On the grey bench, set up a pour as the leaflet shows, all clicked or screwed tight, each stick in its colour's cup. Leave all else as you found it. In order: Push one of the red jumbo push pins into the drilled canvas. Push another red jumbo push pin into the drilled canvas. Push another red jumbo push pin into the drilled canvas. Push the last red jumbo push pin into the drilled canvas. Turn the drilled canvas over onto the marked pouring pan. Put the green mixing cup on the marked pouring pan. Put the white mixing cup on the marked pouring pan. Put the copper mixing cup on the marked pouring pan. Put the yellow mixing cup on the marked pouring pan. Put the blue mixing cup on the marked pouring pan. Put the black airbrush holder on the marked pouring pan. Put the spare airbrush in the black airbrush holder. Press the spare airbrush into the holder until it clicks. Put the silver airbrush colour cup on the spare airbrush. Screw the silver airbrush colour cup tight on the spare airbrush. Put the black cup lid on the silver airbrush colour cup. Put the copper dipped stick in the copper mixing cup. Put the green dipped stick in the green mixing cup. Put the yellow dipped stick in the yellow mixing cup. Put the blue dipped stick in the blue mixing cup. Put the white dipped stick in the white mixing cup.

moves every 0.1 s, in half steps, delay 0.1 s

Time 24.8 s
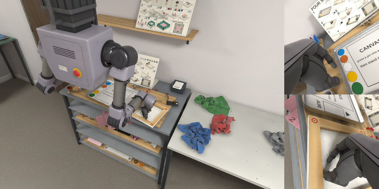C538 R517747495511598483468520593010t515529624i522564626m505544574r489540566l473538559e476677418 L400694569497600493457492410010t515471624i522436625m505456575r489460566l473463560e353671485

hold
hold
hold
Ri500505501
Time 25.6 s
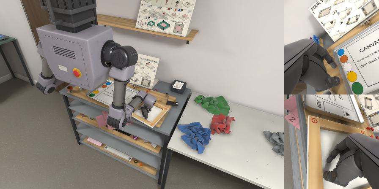C538 R517747495511598483468520593010t515529624i522564625m505544574r489540566l473538559e476677418 L400694569497600493457492410010t515471624i522436625m505456575r489460566l473463560e353671485

hold
hold
Ri500504501
hold
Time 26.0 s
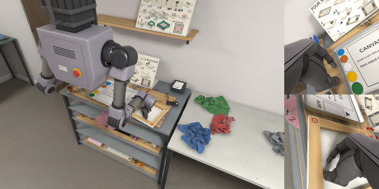C538 R517747495511598483468520593010t515529624i522564625m505544574r489540566l473538559e476677418 L400694569497600493457492410010t515471624i522436625m505456575r489460566l473463560e353671485

hold
hold
hold
hold
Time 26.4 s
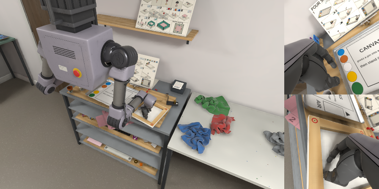C538 R517747495511598483468520593010t515529624i522564625m505544574r489540566l473538559e476677418 L400694569497600493457492410010t515471624i522436625m505456575r489460566l473463560e353671485

hold
hold
hold
hold
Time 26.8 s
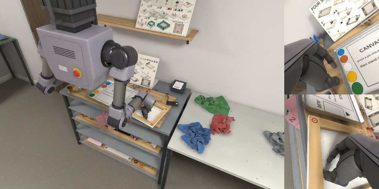C538 R517747495511598483468520593010t515529624i522564625m505544574r489540566l473538559e476677418 L400694569497600493457492410010t515471624i522436625m505456575r489460566l473463560e353671485

hold
hold
Ri500503502
hold
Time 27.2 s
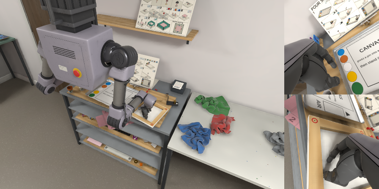C538 R517747495511598483468520593010t515529624i522564625m505544574r489540566l473538559e476677418 L400694569497600493457492410010t515471624i522436625m505456575r489460566l473463560e353671485

hold
hold
Ri500504500
hold
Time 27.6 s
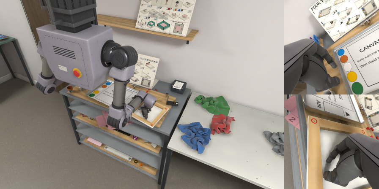C538 R517747495511598483468520593009t515529624i522563626m505544574r489540566l473538559e476677418 L400694569497600493457492410010t515471624i522436625m505456575r489460566l473463560e353671485

hold
R503486504
R506468510500502500500
R510466519503510504500i500501500
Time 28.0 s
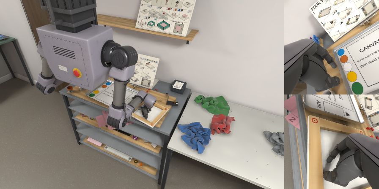C538 R517745495511598483468520593011t515529624i522566626m505544574r489540566l473538559e476677419 L400694569497600492457492410010t515471624i522436625m505456575r489460566l473463560e353671485

R515478523504520509500i500498499
R518490527505528512500i500497499
R517494529507532513500
R516498531509534514500
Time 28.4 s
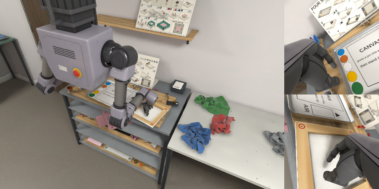C538 R519741499504599484479516596010t515529624i522565626m505544574r489540566l473538559e479677420 L400694569497600493457492410010t515471624i522436625m505456575r489460566l473463560e353671485

R518498527507534513500
R518498527507534513500
R517498529509536514500
R516500526509534514500
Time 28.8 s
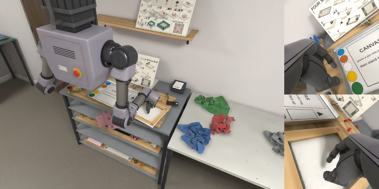C538 R522740506490599491504510599010t515529624i522564625m505544574r489540566l473538559e483678422 L400694569497600493457492410010t515471624i522436625m505456575r489460566l473463560e353671485

R516500526509536514500
R516498526507534513500
R516498526507534513500
R516498526507534513500
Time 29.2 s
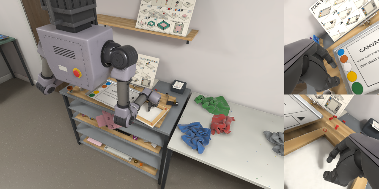C538 R525740511480598499526506596010t515529624i522564625m505544574r489540566l473538559e485678423 L400694569497600493457492410010t515471624i522436625m505456575r489460566l473463560e353671485

R517500524509534514500
R516500526509534514500
R517500524507536513500
R513498527507536513500
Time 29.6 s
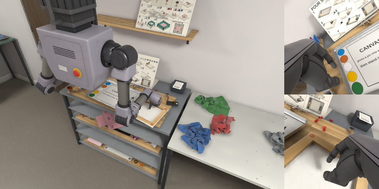C538 R528740518471595511550505586010t515529624i522564625m505544574r489540566l473538559e485678426 L400694569497600493457492410010t515471624i522436625m505456575r489460566l473463560e353671485

R514500525507534513500
R516500526509534514500
R514500525509534514500
R513498527507532513500
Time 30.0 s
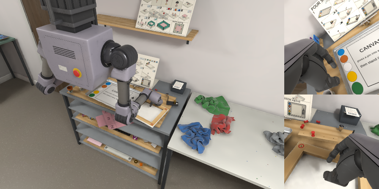C538 R531740524466591524569506572010t515529624i522564625m505544574r489540566l473538559e485679429 L400694569497600493457492410010t515471624i522436625m505456575r489460566l473463560e353671485

R512500524505528512500
R512500520504524509500
R508500515503522506500
R503498511503512504500
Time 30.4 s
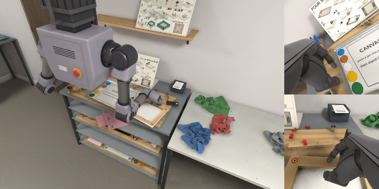C538 R534739529465587534581510557010t515529624i522564625m505544574r489540566l473538559e484679433 L400694569497600493457492410010t515471624i522436625m505456575r489460566l473463560e353671485

hold
R503500499500500500500
R501502498
B501501500
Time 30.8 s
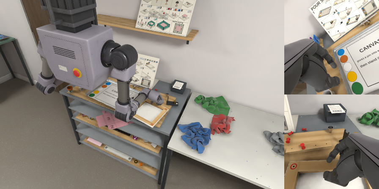C538 R534739530465586536583511554010t515529624i522564625m505544574r489540566l473538559e484679434 L400694569497600493457492410010t515471624i522436625m505456575r489460566l473463560e353671485

B507502500
B518503500
B532505500
B545508500
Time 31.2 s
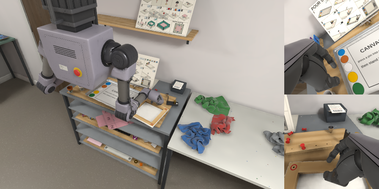C538 R534740532465586536583511554010t515529624i522564625m505544574r489540566l473538559e485679436 L401694571497600492457492410010t515471624i522436625m505456575r489460566l473463560e354671488

R500498504 B555510500
B562511499
B565511499
B565511499
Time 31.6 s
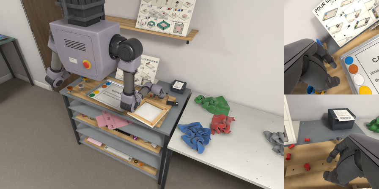C538 R540739553465586537583510554010t515529624i522564625m505544574r489540566l473538559e491679457 L407694593497600493457492410010t515471624i522436625m505456575r489460566l473463560e360671508

B564511500
B557509500
B547508500
B534506500
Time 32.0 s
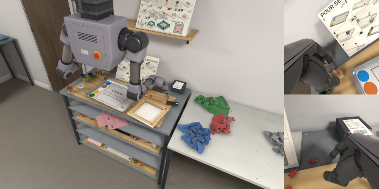C538 R548739579465586537583510554010t515529624i522564625m505544574r489540566l473538559e498679482 L415694618497600493456492410010t515471624i522436625m505456575r489460566l473463560e367671534

B521504500
B509501500
hold
hold
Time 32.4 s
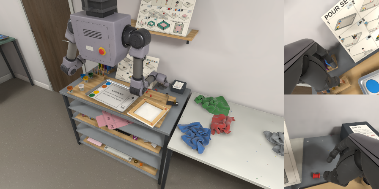C538 R551739589465586536583510554010t515529624i522564625m505544574r489540566l473538559e501679492 L418694628497600492456492410010t515471624i522436625m505456575r489460566l473463560e370671544

hold
hold
R499502502
R490518511500496500500
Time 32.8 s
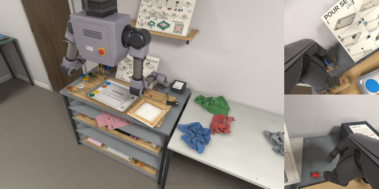C538 R551739588465586536583510554010t515529624i522564625m505544574r489540566l473538559e501679492 L418694628497600493456492410010t515471624i522436625m505456575r489460566l473463560e370671543

R480534521500492500500
R476542526500490500500
R476542524500490500500
R481542519500492500500
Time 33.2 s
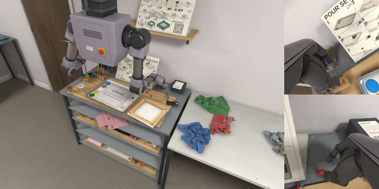C538 R547746592463586534580511559010t515529624i522564625m505544574r489540566l473538559e501678496 L418694628497600493456492410010t515471624i522436625m505456575r489460566l473463560e370671543

R486538513
R495532506500498500500
R499524502
hold
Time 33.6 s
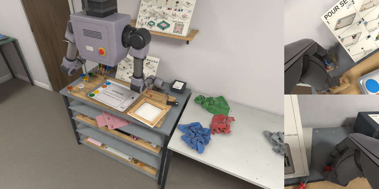C538 R545753594462586533578511561010t515529624i522564625m505544574r489540566l473538559e502678501 L418694628497600493456492410010t515471624i522436625m505456575r489460566l473463560e370671543

R500504500
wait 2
Rt500504500i500498501
Rt500505500i500497501
Rt500506500i500496500
Rt499506500i499494500
